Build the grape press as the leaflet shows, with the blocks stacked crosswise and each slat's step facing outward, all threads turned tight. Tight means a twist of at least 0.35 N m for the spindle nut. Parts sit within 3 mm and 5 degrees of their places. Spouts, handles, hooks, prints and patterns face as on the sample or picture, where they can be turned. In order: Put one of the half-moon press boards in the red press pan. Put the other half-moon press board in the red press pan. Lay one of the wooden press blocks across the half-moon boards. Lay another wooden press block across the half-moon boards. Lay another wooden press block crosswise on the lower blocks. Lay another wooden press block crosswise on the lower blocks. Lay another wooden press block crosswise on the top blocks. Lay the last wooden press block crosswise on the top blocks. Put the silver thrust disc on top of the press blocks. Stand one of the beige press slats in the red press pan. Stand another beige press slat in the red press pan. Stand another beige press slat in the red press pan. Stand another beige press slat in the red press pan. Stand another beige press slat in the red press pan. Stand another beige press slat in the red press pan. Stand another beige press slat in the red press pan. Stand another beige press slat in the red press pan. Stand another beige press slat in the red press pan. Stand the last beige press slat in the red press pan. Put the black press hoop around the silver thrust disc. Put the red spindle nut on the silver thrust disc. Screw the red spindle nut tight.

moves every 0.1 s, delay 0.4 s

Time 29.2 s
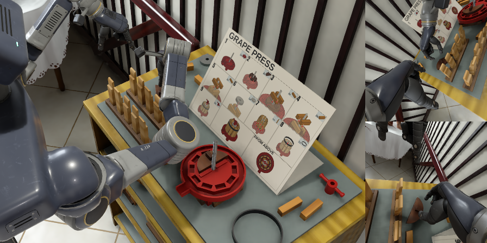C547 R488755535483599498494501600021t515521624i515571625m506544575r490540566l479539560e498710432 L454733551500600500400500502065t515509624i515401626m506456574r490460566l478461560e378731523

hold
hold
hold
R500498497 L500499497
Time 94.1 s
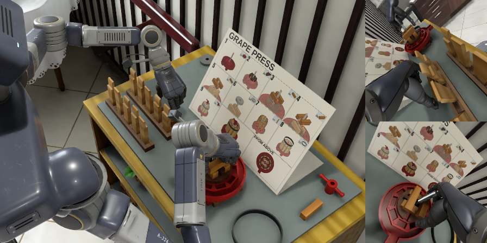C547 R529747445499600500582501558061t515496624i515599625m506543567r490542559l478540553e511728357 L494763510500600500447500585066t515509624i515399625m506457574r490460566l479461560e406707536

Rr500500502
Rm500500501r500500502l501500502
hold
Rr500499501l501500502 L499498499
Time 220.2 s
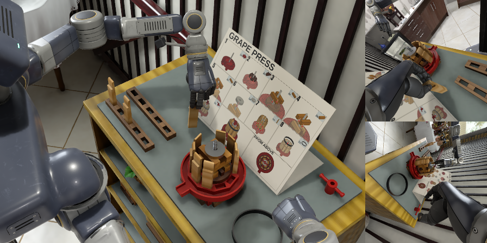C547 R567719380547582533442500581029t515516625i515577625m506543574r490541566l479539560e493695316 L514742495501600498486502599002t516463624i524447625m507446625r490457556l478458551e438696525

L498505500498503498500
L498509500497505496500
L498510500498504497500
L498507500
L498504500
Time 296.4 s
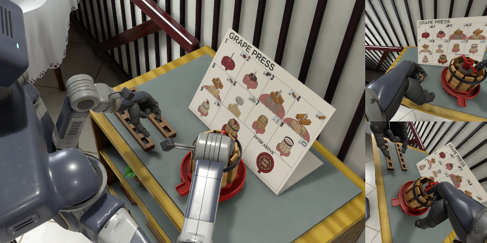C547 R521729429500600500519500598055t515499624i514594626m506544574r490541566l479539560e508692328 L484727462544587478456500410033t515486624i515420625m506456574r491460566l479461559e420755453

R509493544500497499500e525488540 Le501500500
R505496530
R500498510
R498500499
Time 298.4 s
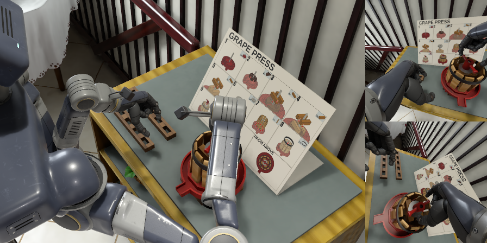C547 R527724450500600500506500600037t515511624i515583626m506544574r490541566l479539560e521688348 L484727462544587478456500410033t515486624i515420625m506456574r491460566l479461559e420755453

R499509501500501500500e499502499 Le502500499
R498506500500510500500
R499501500500522500500
R498499500500532500500e501490502
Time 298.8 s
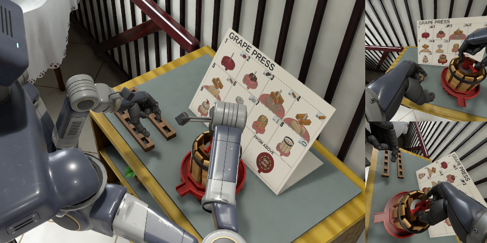C547 R527728449500600500505500600029t516516624i516577626m506543573r490540565l479539559e521690348 L484727462544587478456500410033t515486624i515420625m506456574r491460566l479461559e420755453

R498499500500539499500
R498498501500543499500
R499499501500546500500
R499499501500547500500
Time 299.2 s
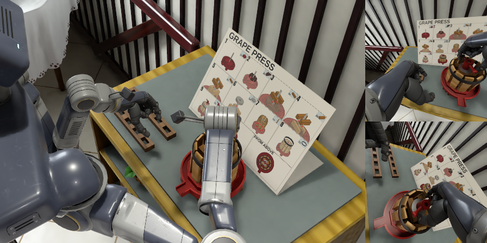C547 R527730449500600500533500594036t515512624i515582626m506544574r490540566l479539560e521688347 L484727462544587478456500410033t515486624i515420625m506456574r491460566l479461559e421755453

R499499501500547500500t501501500i499500499e510487549
R499499501500548500500
R498499501500547500500i499500500e503482551
R498500500499540500500e498472542
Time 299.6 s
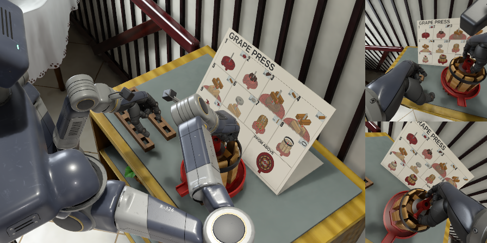C547 R527730449500600500579500561036t515512624i516582626m506544574r490540566l479539560e523683354 L484727462544587478456500410033t515486624i515420625m506456574r491460566l479461559e421755453

R498499500499531499500e495471532
R498499500500519500500i501500500e495482520
Rt502500501
R499499500
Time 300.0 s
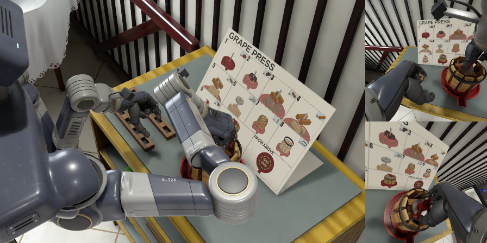C547 R527730449500600500600500491036t514512624i514581625m506544574r490540566l479539560e526674379 L484727462544587478456500410033t515486624i515420625m506456574r491460566l479461559e420755453

R499499500499500500500
Rt502500500
hold
R498499500500494500500
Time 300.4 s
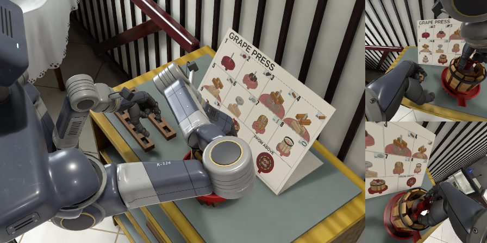C547 R527730449500600500597500474036t514512625i515581625m506544574r490540566l479539560e525669383 L484727462544587478456500410033t515486624i515420625m506456574r491460566l479461559e421755453

R499498500500486500500
R499493500500482500500
R499488500500482500500t500500499
R499486500501482500500t499500499e498492479
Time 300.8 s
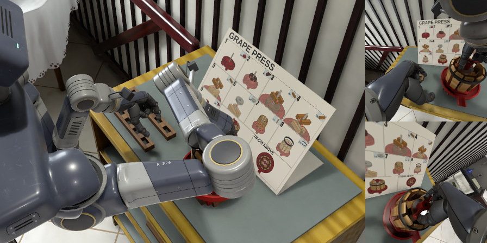C547 R527730450500600500597500478035t515513625i515581625m506544574r490540566l479539560e525669383 L484727462544587478456500410033t515486624i515420625m506456574r491460566l479461559e420755453

R498488500500481500500
R498492500500478500500e500509477
R499497500500474500500e502521470
R499500499500465501500
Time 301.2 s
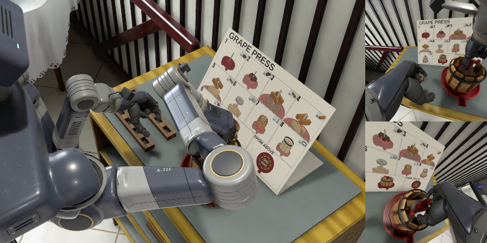C547 R527726450500600500600500505035t516513624i515581625m506544574r490540566l479539560e525667375 L484727462544587478456500410033t515486624i515420625m506456574r491460566l479461559e420755453

R499500499500456500500
R499499499500453500500e491520459
R498499500501454500500
R499499501501455500500
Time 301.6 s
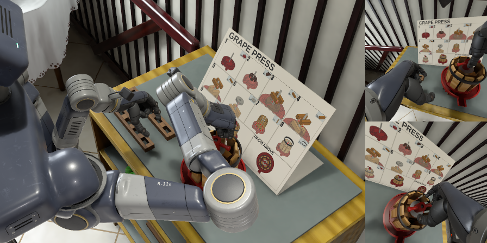C547 R526724450500600499593500537035t515512624i515581625m506544574r490541566l479539560e525670366 L484727462544587478456500410033t515486624i515420625m506456574r491460566l479461559e420755453

R499499501500456500500
R499500501500455500500
R499500500500453500500e504522511
R498500500500452500500
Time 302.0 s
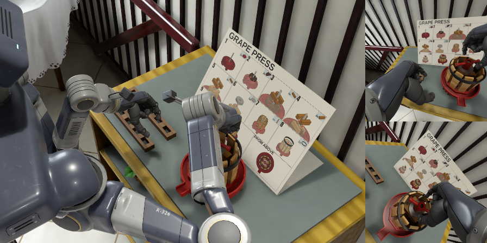C547 R527724449500600500541500591035t515512624i515581625m506544574r490541566l479539560e521682348 L484727462544587478456500410033t515486624i515420625m506456574r491460566l479461559e421755453

R498499500500450499500
R498500500500449499500e510506539
R498500501500449500500e510491543
R498499501500449500500
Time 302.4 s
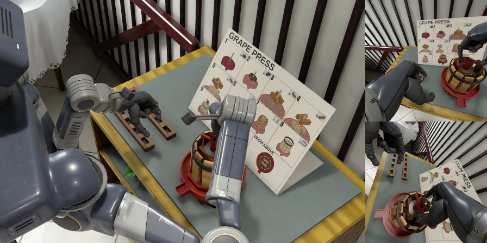C547 R527724449500600500474500597035t515512624i515581625m506544574r490541566l479539560e522692352 L484727462544587478456500410033t515486624i515420625m506456574r491460566l479461559e420755453

R499499500500449499500e505489550
R499499500500451499500e502478546
R499499500500460500500e499471537
R499500500499471500500
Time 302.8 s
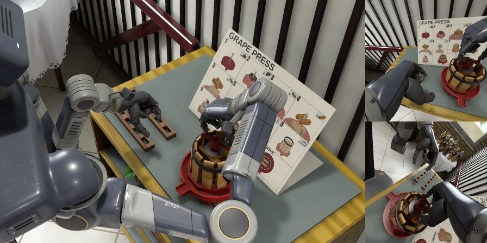C547 R527724450500600500414500552036t515512624i515581625m506544574r490541566l479539560e527691370 L484727462544587479456500410033t515486624i515420625m506456574r491460566l479461559e420755453

R498506499500484499500e499494516
R499511499500495499500
R499513499
R499512500500503500500
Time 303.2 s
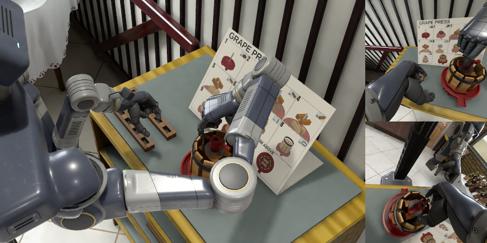C547 R527724450499600500400499494036t515512624i515581625m506544574r490541566l479539560e527683386 L484727462544587478456500410033t515486624i515420625m506456574r491460566l479461559e420755453

R499507500500512500500
R499502500500524499500e503504478
R498500500500536499500
R498499499500544500500e499504455
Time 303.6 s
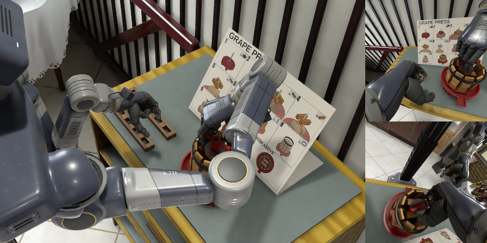C547 R527729449500600500400500491036t515512624i515581625m506544574r490541566l479539560e527685386 L484727462544587478456500410033t515486624i515420625m506456574r491460566l479461559e420755453

R499499499501548500500
R499499500501548500500i499500500e493498452
R499499500501548500500t500499501
R498499501500547500500
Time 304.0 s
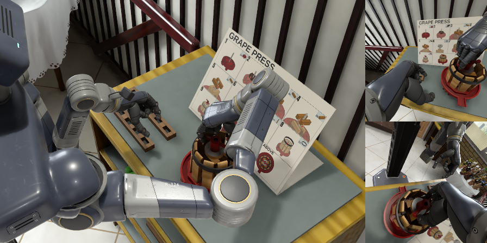C547 R527730450501600499408501539035t515512624i516581625m506544574r490541566l479539560e527687372 L484727462544587478456500410033t515486624i515420625m506456574r491460566l479461559e420755453

R498498501501539500500e490485471
R499499501501528500500t501500500
R499499501501515500500i499501500
Rt502500500
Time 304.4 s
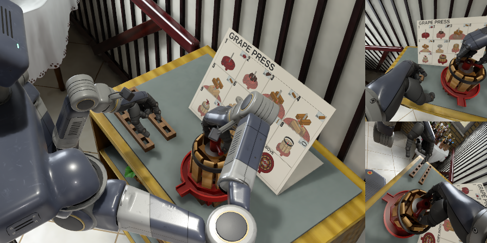C547 R527730449500600499456501590036t514512625i515581625m506544574r490541566l479539560e523684353 L484727462544587478456500410033t515486624i515420625m506456574r491460566l479461559e420755453

R499499501500501500500t503500500
hold
Rt503501500i498502500
R499499500500503500500t503501500
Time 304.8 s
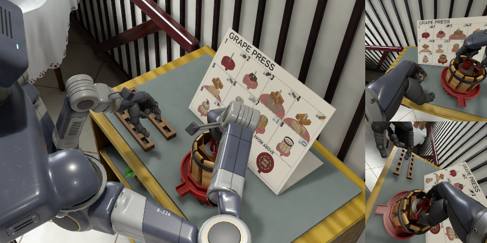C547 R526730449500600500481500598036t513511624i516580625m506544574r490541566l479539560e521680348 L484727462544587478456500410033t515486624i515420625m506456574r491460566l479461559e421755453

R499499500500511500500i498503500
R499499500500520500500t503501500e495480494
R499499500500524500500t503501500e495479495
R499499501500522500500e497489496
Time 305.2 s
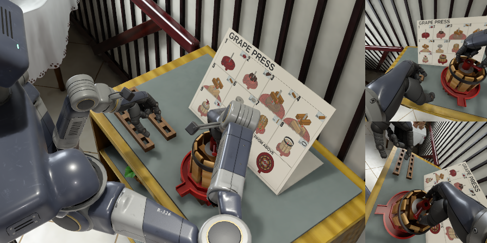C547 R526730449500600500482500598036t514512624i515581626m506544574r490541566l479539560e521680348 L484727462544587478456500410033t515486624i515420625m506456574r491460566l479461559e421755453

R500499501501514500500
Rt505501500
Rt507501500i498503499
hold
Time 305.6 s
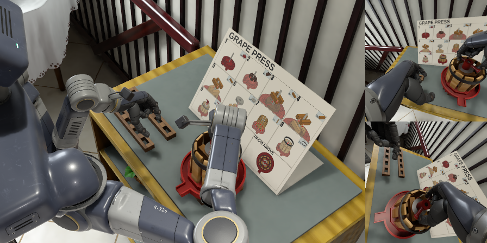C547 R526730449500600500512500599036t513512624i515581626m506544574r490541566l479539560e519673346 L484727462544587478456500410033t515486624i515420625m506456574r491460566l479461559e420755453

R500499501500503500500e501502502
R500499501500509500500t508501501i497504500e501502502
R499499500500516500500i496504500e501502503
R499499500500519500500e501501503
R500499501500518500500t509501500i496504499e502502503
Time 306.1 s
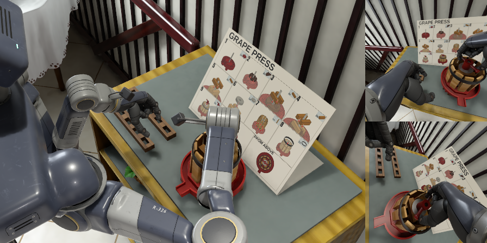C547 R526730449500600500516500599035t513512624i516580625m506544574r490541566l479539560e519674346 L484727462544587478456500410033t515486624i515420625m506456574r491460566l479461559e420755453

R500499501500512499500t511501500
Ri495505499
R500499500500503500500t513501500
hold
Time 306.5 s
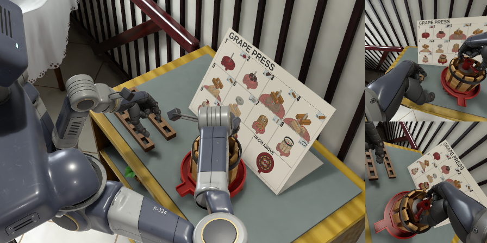C547 R526730449500600500535500594035t511512624i516581626m506544574r490541566l479539560e519675347 L484727462544587478456500410033t515486624i515420625m506456574r491460566l479461559e420755453

R501499500500501500500t514497500i494510499
R501499500500495500500t515496500i494511499
R500498500500488500500t515495500i494512499
R500498500500484500500t513495500i494513499
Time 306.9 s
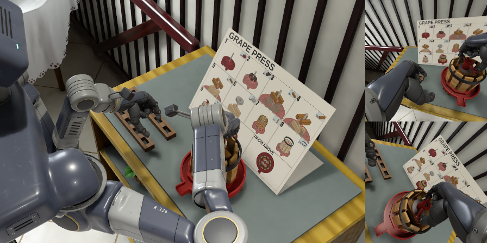C547 R526730450500600500540500592035t511512624i516580625m506544574r490541566l479539560e520675347 L484727462544587478456500410033t515486624i515420625m506456574r491460566l479461559e421755453

R499496501500484500500t510494500i495513498
R497493501500485500500t506494500i498507499
R496490500500487500500t502495500i502496501
R497485499500493500500t500496500i503493501
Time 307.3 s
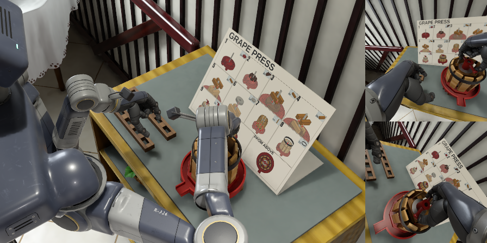C547 R527730449500600500529500596036t517512624i514581625m506544574r490541566l479539560e520677346 L484727462544587478456500410033t515486624i515420625m506456574r491460566l479461559e421755453

R498482499499499500500t494500500i503493501e500489501
R499481500499505500500t492502500
R499483501500509500500t492503500
R498488501500513500500
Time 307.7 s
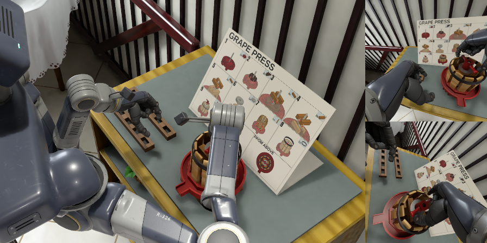C547 R527727450500600500505499600047t525505624i512591625m506544574r490541566l479539560e520682346 L484727462544587478456500410033t515486624i515420625m506456574r491460566l479461559e421755453

R498492500500515500500e499492500
R499493500500516500500e501499502
R499495500500516500500e502502503
R499500501500513500500e503506504
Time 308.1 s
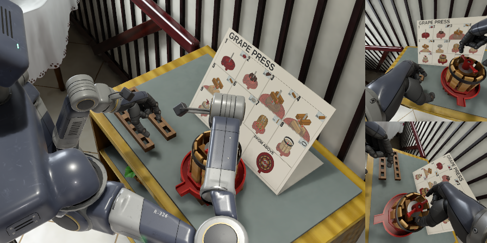C547 R527720449500600500512500599043t517507625i515586626m506544574r490541566l479539560e520676346 L484727462544587478456500410033t515486624i515420625m506456574r491460566l479461559e420755453

R498504501500509500500
R498503500
R498501500
hold
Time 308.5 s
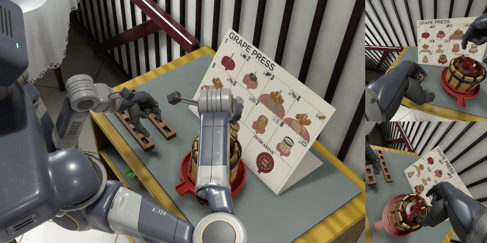C547 R527717449500600500537500593042t515508625i515586626m506544574r490541566l479539560e520675347 L484727462544587478456500410033t515486624i515420625m506456574r491460566l479461559e420755453

hold
R503496495501503502500t500504500i501496500 L505494501500502500500t500499500
R507495489502507504500t500509500 L513490502500505501500t500491500i500508500m500500499
R510499485504510507500t500503500i500496500 L522492503501509501500t500497500i500503500m501500500
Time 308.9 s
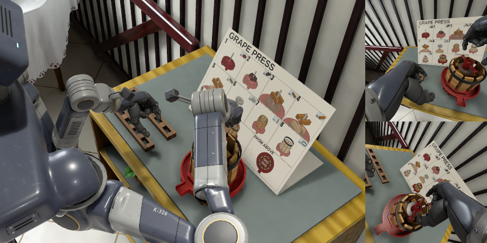C547 R527719449500600500542500591042t515508625i515586626m506544574r490541566l479539560e520676347 L484727462544587478456500410033t515486624i515420625m506456574r491460566l479461559e420755453

R511504484506513509500t500503500i500495500 L529496504501513501500t501490499i501510499m500500499r500500499
R511507484506515510500t500502500 L531499505501515502500t500502500i500499500m500500501r499500500
R510508485507515510500t500503500i500497500 L530500505501516502500
R509508486508514509500i500497500l500500499 L530501505502517501500r500500501
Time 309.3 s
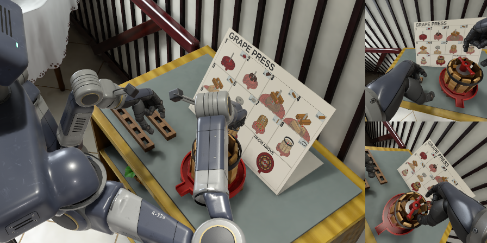C547 R529718446494600504550500587034t515514625i515582626m506544574r490541566l479539560e518678343 L490724462542588476450500414026t515481624i515424625m506456574r491460566l479461559e426752452

R509509486508514508500t500509499i500489499m500500498r500500498l500500498 L530502505502516501500
R509510485508515508500t500503499i500496499m500499500r500500499l501500500e485517480 L530504504502515501500
R508512485508514507500t500499500i500503500r500500501e484517482 L528506503501514500500
R506514488506511505500m500500501r500500501e486516485 L520508503501509500500
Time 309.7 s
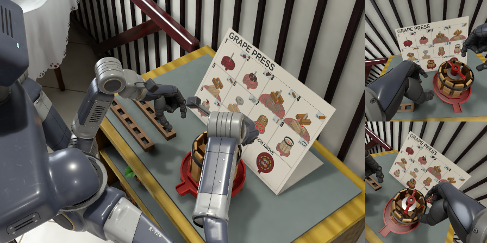C547 R534721439482597517568500573030t515516625i515577626m506544574r490541566l478539560e513686334 L504725464532590469431499428027t515482624i515424625m506456575r490460566l479461559e433748454

R504514492504507503500 L511509502501504500500
R501509496502503502500 L504507501500502499500
hold
hold
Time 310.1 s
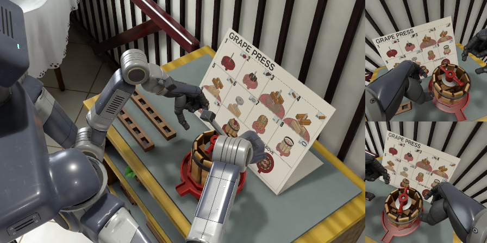C547 R538727434477592533581500558027t515518624i515576625m506543574r490540566l479539560e506693327 L515727465524591465418499443028t515483624i515424625m506456575r490460566l479461559e438745457

hold
hold
hold
hold
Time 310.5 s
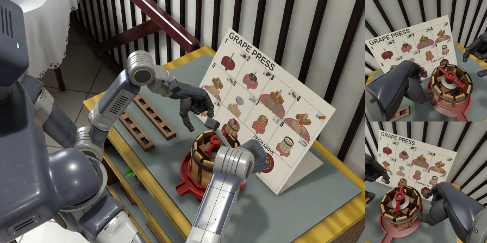C547 R539729433476591535583500556028t515517624i515577625m506543574r490540566l479539560e505695326 L517729465524591465417500444028t515483624i515424625m506456575r490460566l479461559e438746458

R499499499
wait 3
R498504501 L499504500
R498509501 L499509500
R498512501 L499512500
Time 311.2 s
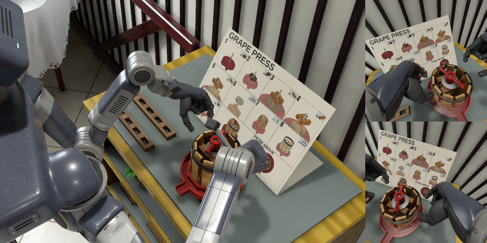C547 R539729432476591535583500556028t515517624i515577625m506543574r490540566l479539560e505695325 L517729465524591465417500444028t515483624i515424625m506456575r490460566l479461559e438746457

R498513501 L499513500
R498513501 L499513499
R498511501 L499512499
R499509500e500502501 L499509500
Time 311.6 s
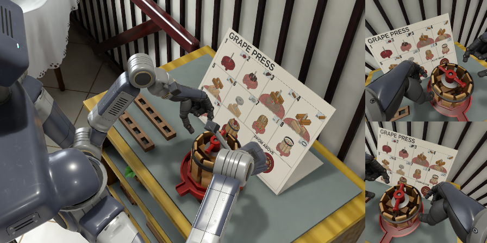C547 R539732433476591535583500556028t515517624i515577625m506543574r490540566l479539560e505697325 L517732465524591465417500444028t515483624i515424625m506456575r490460566l479461559e436747458

R498507501 L499506500
R496503504 L501503497
R494500507 L503501494
R494499507 L503500493
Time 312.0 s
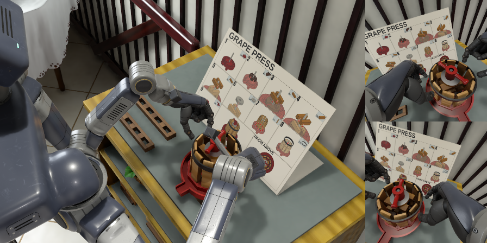C547 R538738433476591535583500556028t515517624i515577625m506543574r490540566l479539560e504700326 L517738465524591465417500444028t515483624i515424625m506456575r490460566l479461559e432750458

R494499506 L502499494
R495497505 L501497495500500500500
R495496504 L501496496
R495496504t504500500 L499495497t504500501i501500500
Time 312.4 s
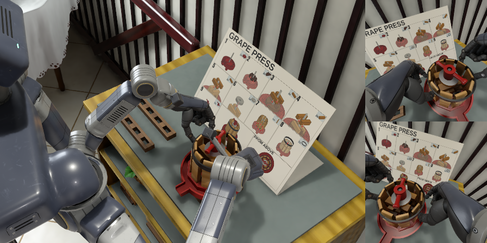C547 R537739435476591535583500556029t514517624i515577625m506543574r490540566l479539560e505701327 L518739463524591465417500444028t514483624i515423625m506456575r490460566l479461559e431750457

R493495504 L497495497
R492496504t505500500i501499500 L496496498t505500501
R492497504 Lt506501500
R493499504t506500501 L498499498i502500500
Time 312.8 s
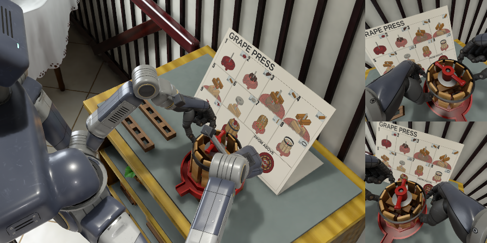C547 R537738435476591534583500556029t512517624i514578625m506543574r490540566l479539560e506700327 L519738463523591465418499443029t512483624i514423625m506456575r490460566l479461559e432749457

Rt507500501 Lt507500500
R495501504i502499500 L500500497
R495502503t507501500 L500501496t507500501
R495502503t508501500 L500501496t508500501
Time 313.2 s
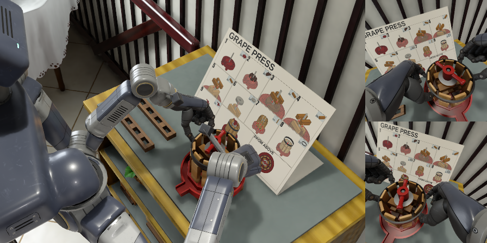C547 R536738436477591534583500556029t512516624i514577625m506543574r490540566l479539560e506700327 L518738463523591465418500443029t512484624i514423625m506456575r490460566l479461559e432749457

R495501504 L500501496i502501501
R495500504
Lt508500500
Rt508501500 Lt508501500
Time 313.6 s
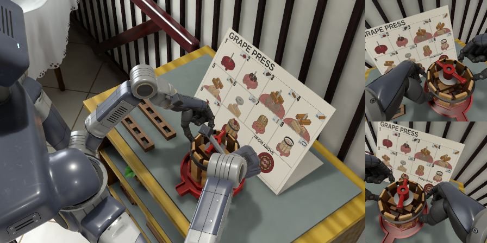C547 R536739435477591534583500556029t513516624i515577625m506543574r490540566l479539560e505701327 L518739463523591465418500443029t513483625i515423625m506456575r490460566l479461559e431750457

Li501501500
Rt509497500i502502500 L500500496t509504500i501497500
R496500502t509496501i502503501 L499500498t509504500i501496500
R498499500 L497499500t509505500
R500499497t508496500i501503500 L495499503i501497500
R501498495i499501500e497497495 L494498505i499499500
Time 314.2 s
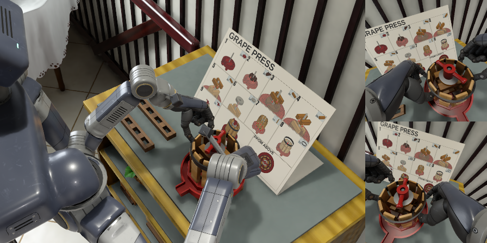C547 R536739435477591534583500556030t514516624i515578625m506543574r490540566l479539560e505701327 L517739463523591465418500443029t514484624i515423626m506456575r490460566l479461559e431750457

R501491495t504498500 L494491506t505501500i499500500
R502482495t500499500i498500500 L495482505t502500500
R499474500t495501500 L498474501t495499500
R495470505t494502500 L502471496t493498500
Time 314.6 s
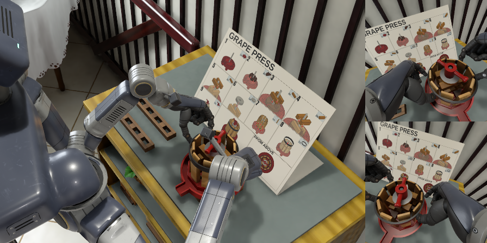C547 R537739434476591535583500556036t521512625i517581626m506543574r490540566l479539560e504701326 L516739465523591465417500444036t521489624i516419626m506456575r490460566l479461559e430751458

R492481509t495502500 L505481492
R492494510e507492506 L505494491t497499500
R494499507 L502500494
hold
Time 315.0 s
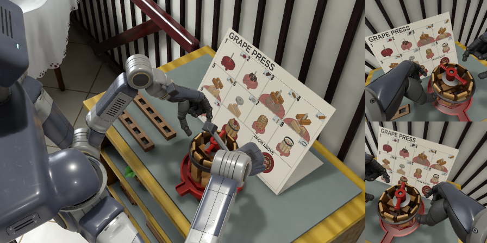C547 R537729434476591535583500556036t518512625i515581626m506543574r490540566l479539560e505695326 L516729465524591465417500444036t518488624i515419626m506456575r490460566l479461559e437746458

hold
L499499500
R499499499t499503500i500496500 L498499501t500496500i500504500
R501495495t500505499i501495499l500500499 L495495504m500500499
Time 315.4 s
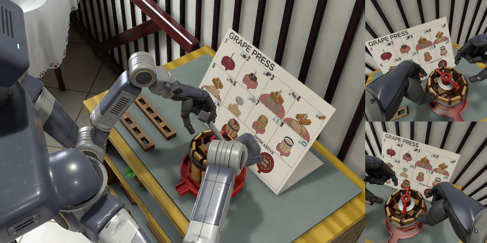C547 R535727436476591535583500556034t515513625i515581626m506543574r490540566l479539560e507693327 L518728462523591465417500444035t515487624i515419626m506456575r490460566l479461559e439745457

R503492491t500502500i500497500l499500500 L491492507t501486498i501514498m500500497r500500498l500499498
R502500491t500506499i500494499r500500499l500500499 L491500507t500497500i500505499m500500499r499500500l500499500
R501510493t500499500i500501500r500499500l500500501 L493510506t499502500i499497500m500500501l500500501
R500509497t500499500i500501500r500500501l501500500 L496510504r500500501
Rr500500501
